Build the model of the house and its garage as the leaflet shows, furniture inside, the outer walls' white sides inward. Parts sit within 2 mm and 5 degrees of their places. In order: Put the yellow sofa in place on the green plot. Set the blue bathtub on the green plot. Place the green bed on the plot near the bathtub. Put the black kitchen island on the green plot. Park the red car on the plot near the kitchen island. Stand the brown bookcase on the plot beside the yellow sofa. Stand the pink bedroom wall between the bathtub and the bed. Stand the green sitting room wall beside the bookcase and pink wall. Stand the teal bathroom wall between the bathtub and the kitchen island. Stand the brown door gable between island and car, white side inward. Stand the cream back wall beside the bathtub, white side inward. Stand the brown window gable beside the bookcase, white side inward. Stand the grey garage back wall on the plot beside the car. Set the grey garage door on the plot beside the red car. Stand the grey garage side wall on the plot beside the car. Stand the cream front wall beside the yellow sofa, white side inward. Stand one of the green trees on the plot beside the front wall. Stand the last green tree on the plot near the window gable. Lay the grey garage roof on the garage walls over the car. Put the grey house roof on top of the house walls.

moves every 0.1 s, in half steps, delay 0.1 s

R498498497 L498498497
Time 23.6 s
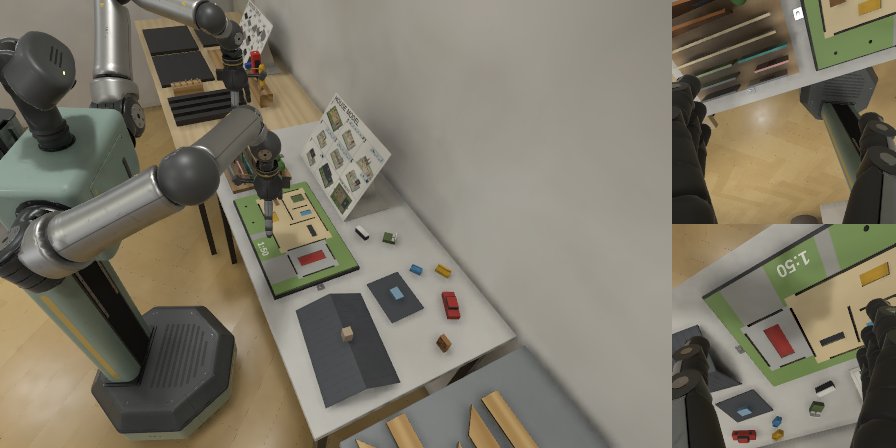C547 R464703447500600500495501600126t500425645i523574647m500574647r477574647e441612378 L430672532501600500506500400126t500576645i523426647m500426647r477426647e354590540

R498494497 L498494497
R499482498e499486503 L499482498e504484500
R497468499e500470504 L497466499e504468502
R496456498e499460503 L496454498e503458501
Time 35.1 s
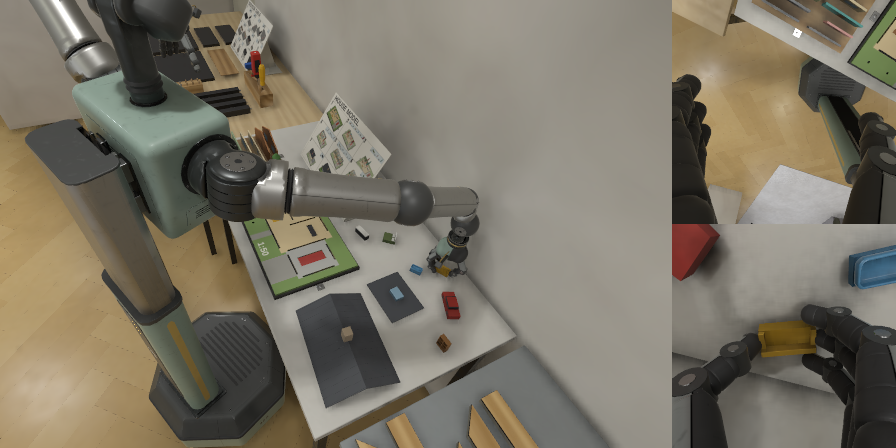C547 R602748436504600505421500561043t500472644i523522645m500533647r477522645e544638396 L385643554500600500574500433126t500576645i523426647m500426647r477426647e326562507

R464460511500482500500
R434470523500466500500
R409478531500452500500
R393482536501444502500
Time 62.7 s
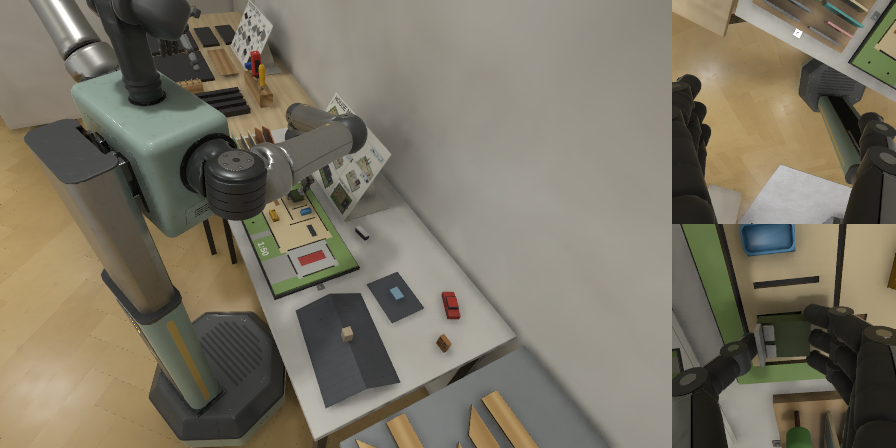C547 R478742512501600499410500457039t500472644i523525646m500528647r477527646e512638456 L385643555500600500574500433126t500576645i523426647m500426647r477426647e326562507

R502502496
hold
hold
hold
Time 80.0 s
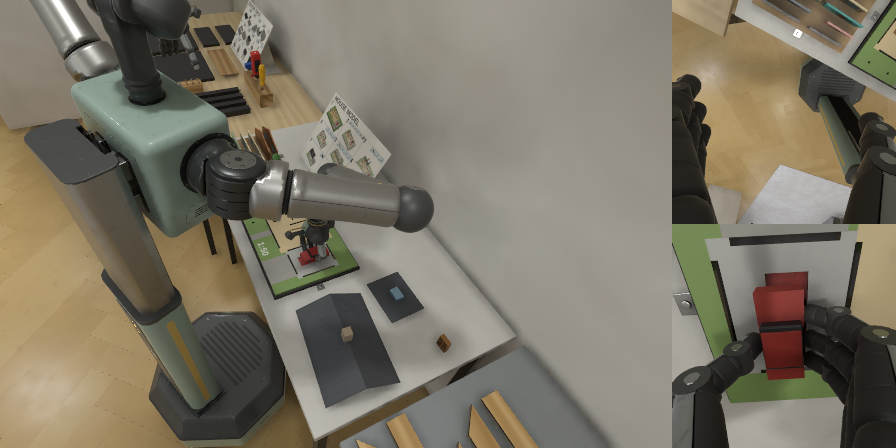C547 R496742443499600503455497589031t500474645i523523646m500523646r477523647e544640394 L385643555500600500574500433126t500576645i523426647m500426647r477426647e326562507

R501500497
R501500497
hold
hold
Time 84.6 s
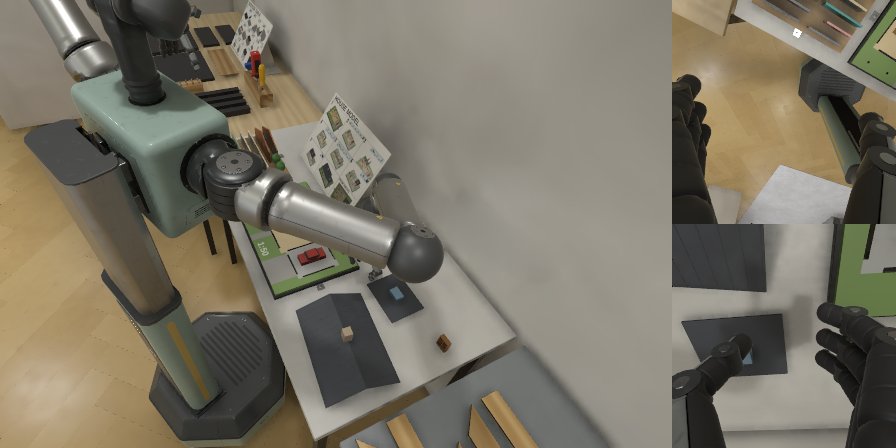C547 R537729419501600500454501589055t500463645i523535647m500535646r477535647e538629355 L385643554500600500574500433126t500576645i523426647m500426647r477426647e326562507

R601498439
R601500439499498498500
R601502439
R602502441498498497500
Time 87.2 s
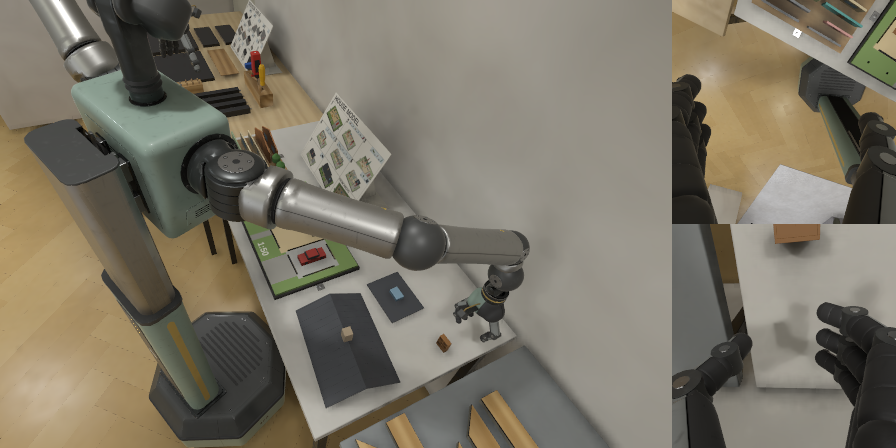C547 R608735379502600496451504587055t500463645i523535647m500535646r477535647e541631363 L385643554500600501574500433126t500576645i523426647m500426647r477426647e326562507

B484506502
B470511504
B460515505
B459516505
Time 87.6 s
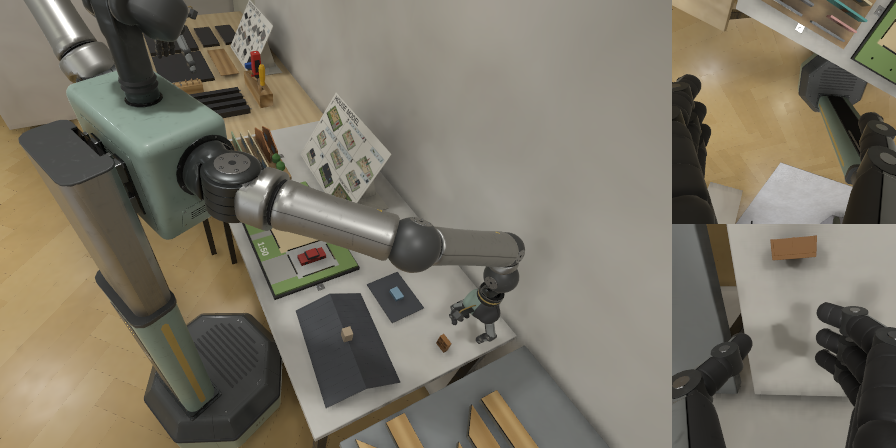C547 R603736377501600496451504587055t500463645i523535647m500535646r477535647e535631360 L380643552499600500575501433126t500576645i523426647m500426647r477426647e318562503

B467513504
B482507502
hold
hold
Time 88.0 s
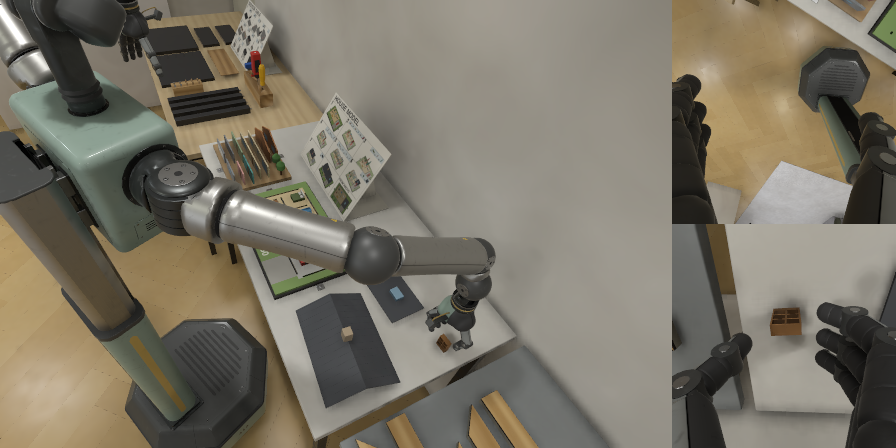C547 R587733371503600497450504586055t500463645i523535647m500535646r477535647e522631356 L360642542501600501575500434126t500576645i523426647m500426647r477426647e304562496

hold
hold
hold
hold
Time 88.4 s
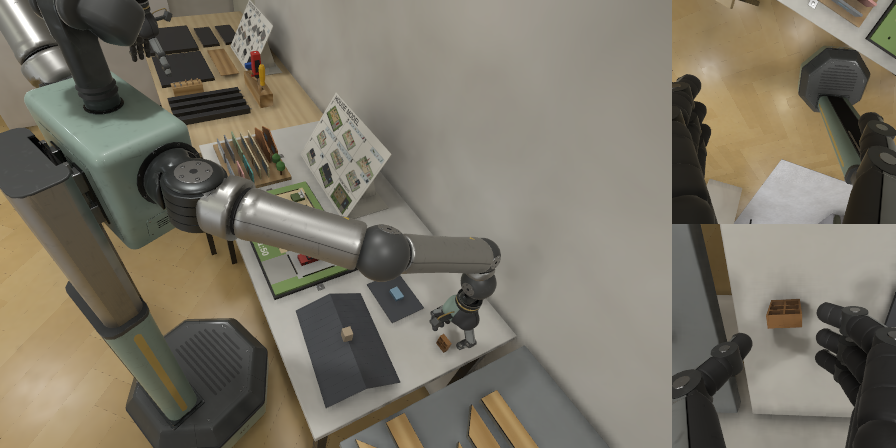C547 R590736373501600496450504586055t500463645i523535647m500535646r477535647e523631356 L366643545499600500575501434126t500576645i523426647m500426647r477426647e305562496

hold
R502502503
hold
Rt500501500r500499500
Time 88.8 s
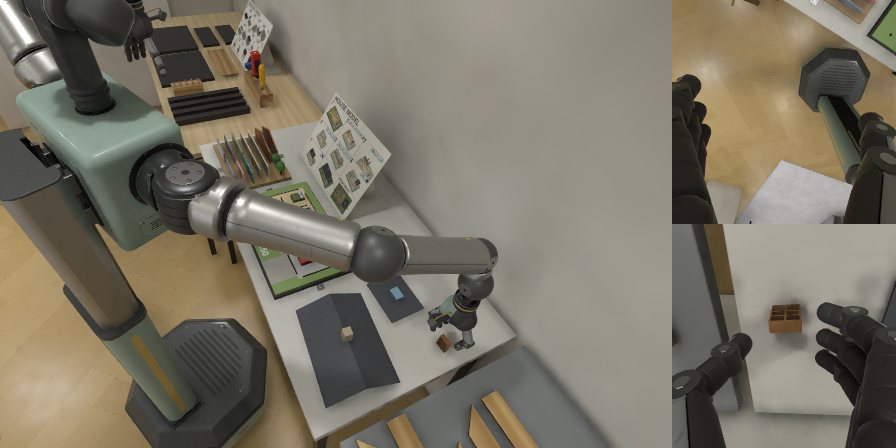C547 R589735372502600496450504586055t500463645i523535647m500535646r477535647e523631356 L363643544500600501575500434126t500576645i523426647m500426647r477426647e305562496

R496504498t500504500i500496500m500496500r500496500
R496514498500502500500t500508500i500493500m500493500r500492500
R497526499t500510500i500490500m500490500r500490500
R498532501t500512500i500488500m500489500r500488500
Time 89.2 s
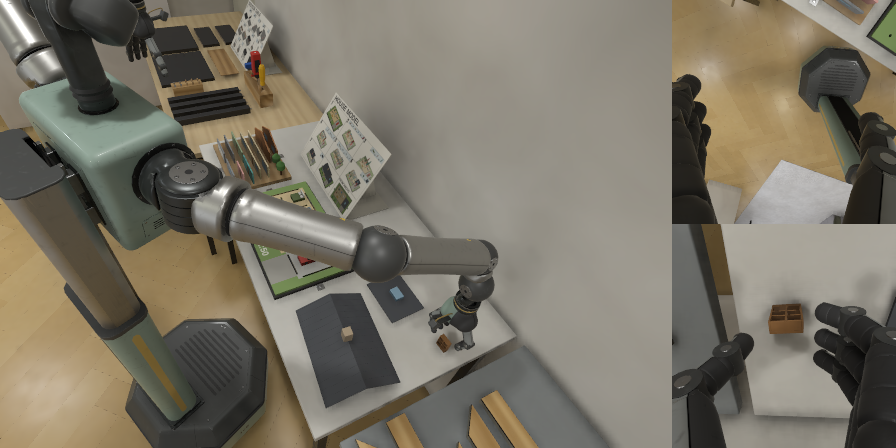C547 R589737372502600496450504587049t500466645i523533647m500533646r477532647e523633357 L364643544500600501575500434126t500576645i523426647m500426647r477426647e305562496

R498530501t500513500i500488500m500488500r500488500
R498522501t500503500i500499500m500499500r500498500
R497512499t500505498i500499499m500498499r500498499
Rt500509496i500498498m500495498r500497498
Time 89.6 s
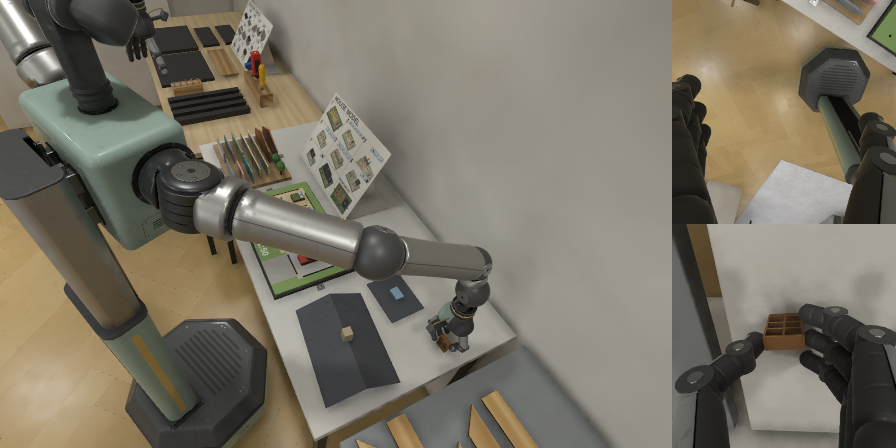C547 R589743372502600496451504587031t500475646i523521647m500524647r477521647e523636361 L364643544500600500575500434126t500576645i523426647m500426647r477426647e305562496

Rt500512495i500495498m500492498r500495498
Rm500491498
Rt500509497i500496499m500489497r500496499
Rt500508498i500497500m500487497
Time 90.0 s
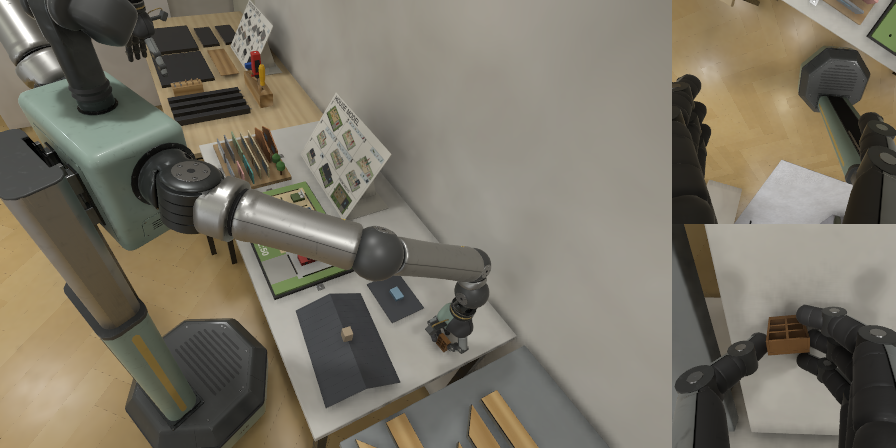C547 R589745372502600496451504587029t500479643i523518645m500526647r477517645e523637361 L364643544500600501575500434126t500576645i523426647m500426647r477426647e305562496

R497488502
R493472504
R480464517r500499500
R460466537
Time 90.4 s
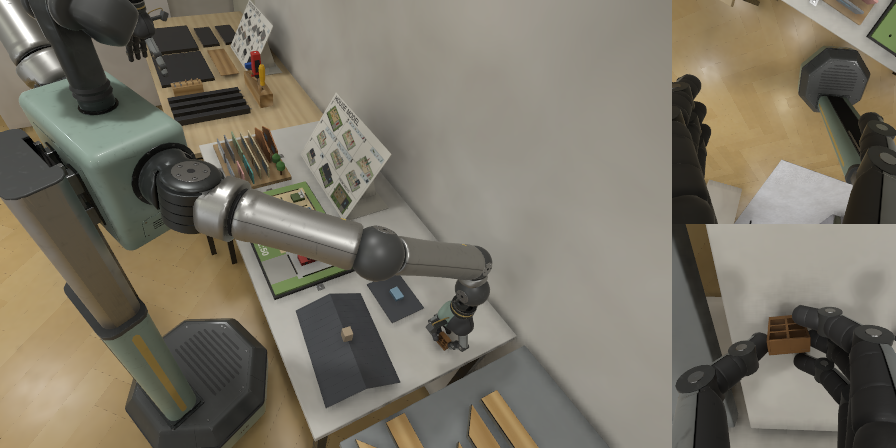C547 R589742373502600496451504587029t500480644i523516645m500526647r477515645e523635359 L364643544500600501575500434126t500576645i523426647m500426647r477426647e305562496

R438472560500502500500
R423476577t500509498i500499500m500486496r500499500
R418480584
R414484589501500502500e499486498
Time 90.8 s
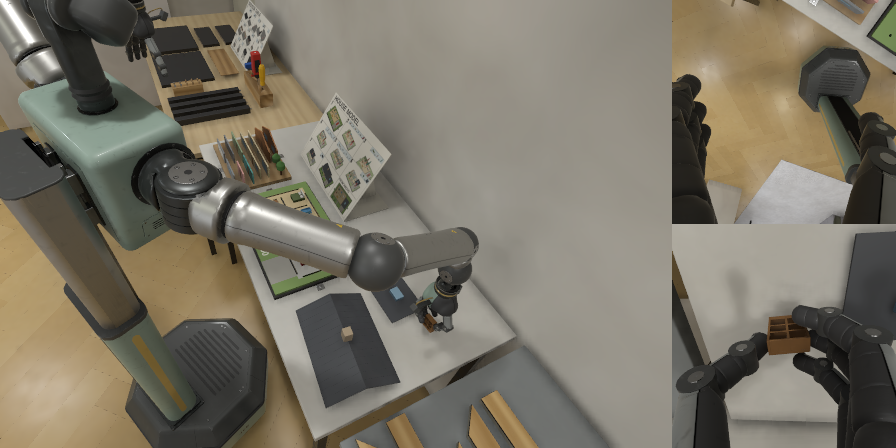C547 R579737383502600496451505587029t500480644i523516645m500526647r477514645e521631351 L364643544500600501575500434126t500576645i523426647m500426647r477426647e305562496

R415486586
R413486588501502502500i500499500m500484496r500499500
R414490585
R416492584501502502500
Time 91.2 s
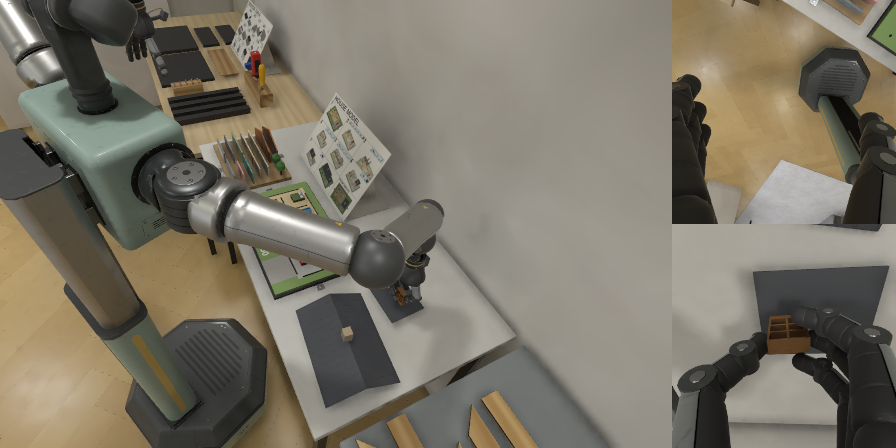C547 R558733404502600496452504588029t500480644i523515645m500526647r477513645e522629352 L364643544500600501575500434126t500576645i523426647m500426647r477426647e305562496

R413492588
R415492586
R415494586501502502500e514500564
R416494584e512500568
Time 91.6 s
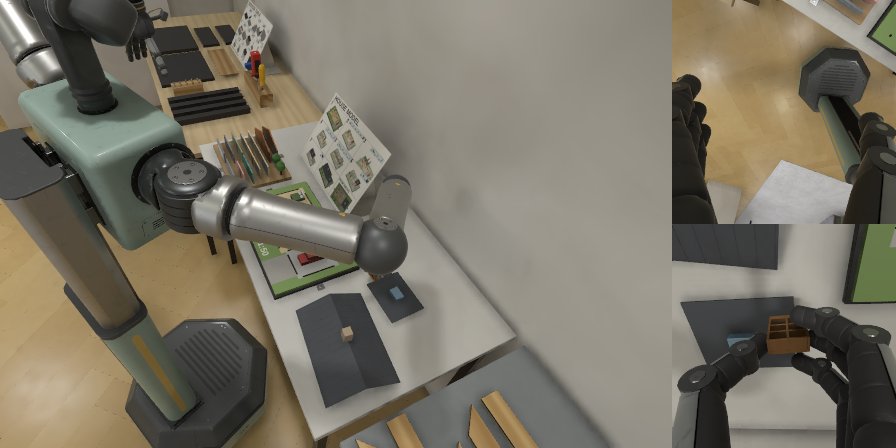C547 R540732423502600497453504588029t500480644i523514645m500526647r477513645e524630361 L364643544500600501575500434126t500576645i523426647m500426647r477426647e305562496

R415494586e509506575
R415496586503500501500e507506586
R414496585
R414496585501502502500e497498596
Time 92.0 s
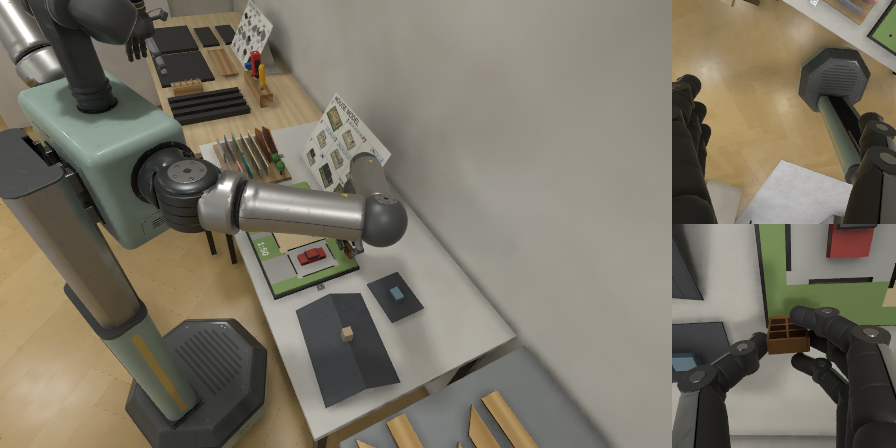C547 R522731442502600498454503589029t500480644i523514645m500526647r477513645e526631378 L363643544500600501575500434126t500576645i523426647m500426647r477426647e304562496

R416498584e490490608
R417498585e483496608
R417498585e474502606
R416498584503502501500e466492608
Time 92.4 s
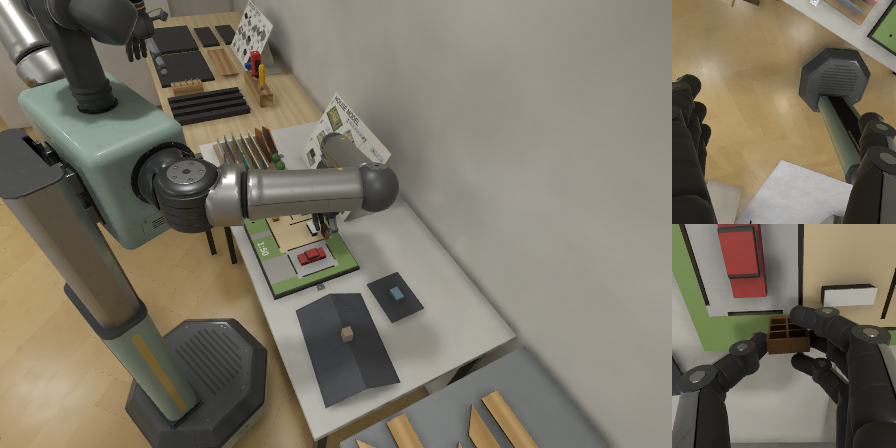C547 R503731462501600498454502589029t500480644i523514645m500526647r477513645e524630400 L363643544500600500575500434126t500576645i523426647m500426647r477426647e305562496

R417500583e460492605
R416502584e451508602
R416502584e445514593
R417506583503502501500e439514590
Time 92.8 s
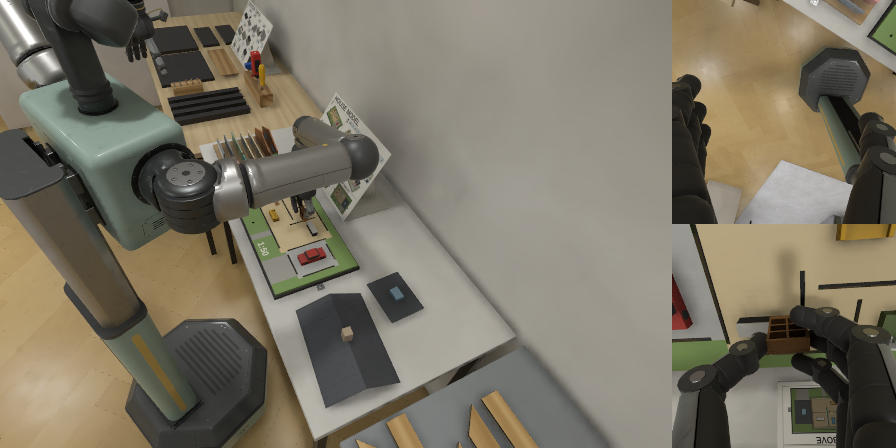C547 R484731481501600498455502589029t500480644i523514645m500526647r477513645e515630423 L363643544500600500575500434126t500576645i523426647m500426647r477426647e304562496

R420512579e432518587
R424510578
R435516562
R456520542
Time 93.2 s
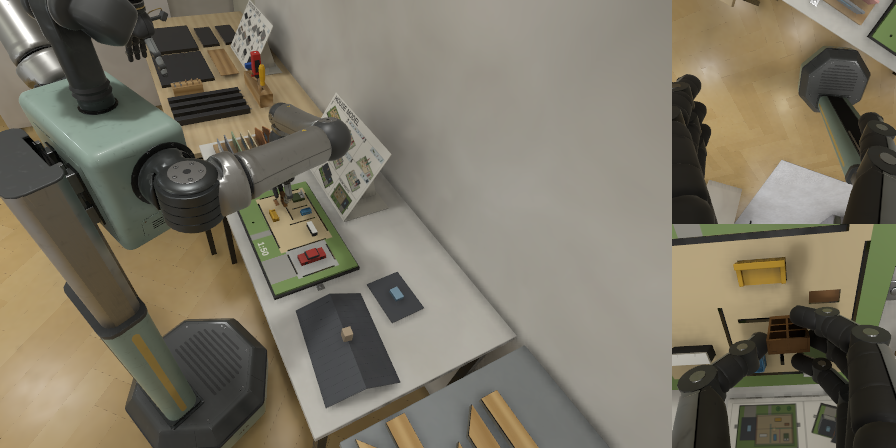C547 R468733497501600499456501590029t500480644i523514645m500526647r477513645e500633442 L363643544500600500575500434126t500576645i523426647m500426647r477426647e305562496

R478516521
R493508504
R501504497
hold
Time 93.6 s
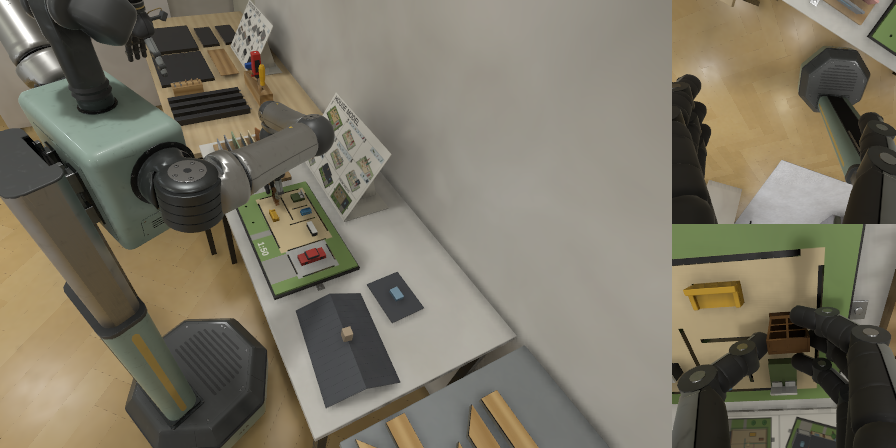C547 R460737506501600499456501590029t500480644i523514645m500526647r477513645e493636448 L363643544500600500575500434126t500576645i523426647m500426647r477426647e305562496

hold
Rm500483495r500499500
hold
hold
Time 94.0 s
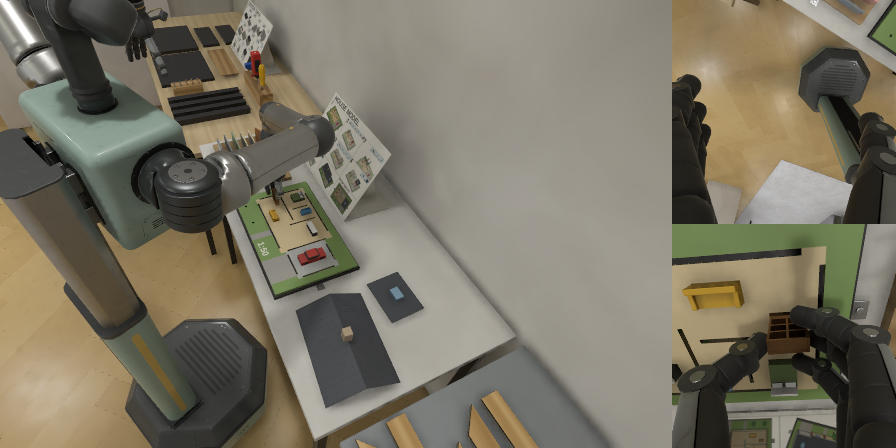C547 R460737506501600500456501590029t500480644i523514645m500526647r477513645e493636448 L363643544500600500575500434126t500576645i523426647m500426647r477426647e305562496

R501498494
hold
R501498494
hold
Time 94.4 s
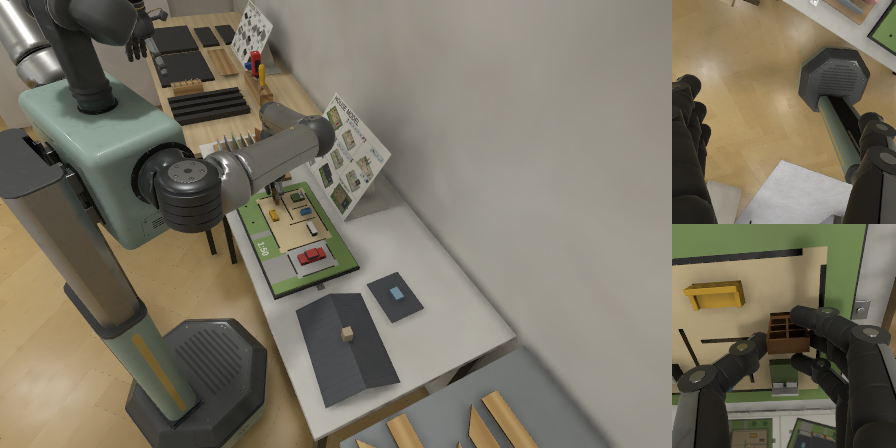C547 R460737505501600500456501590029t500479645i523514645m500526647r477512645e493636447 L363643544500600500575500434126t500576645i523426647m500426647r477426647e305562496

hold
hold
R501498497502502499500
R501500497502504499500
R501504497
